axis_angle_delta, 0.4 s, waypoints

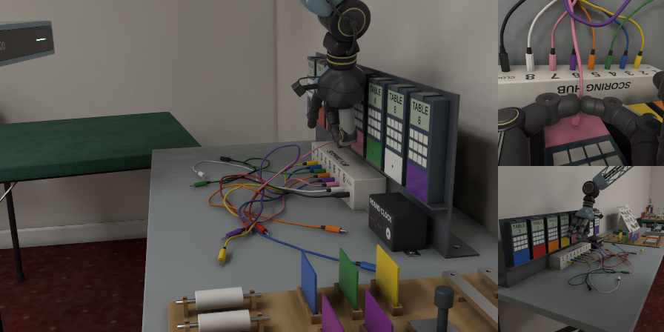R 840 49 121, 1 32 -95, -23 92 31, 0, tips 0 -12 161, 30 95 176, 0 8 162, -30 95 176. Base. Camera 705 -1193 411, -5 96 -27, 100 4 -3

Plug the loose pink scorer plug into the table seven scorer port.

position: -2.0 -0.3 0.5; rotation: 0.11 -0.96 -0.26 0.3; thumb: 0.0 2.3 -1.7; index: 0.0 0.0 0.0; middle: 0.0 -3.2 -2.7; ring: 0.0 0.0 0.0
base: 0.1 0.0 0.0
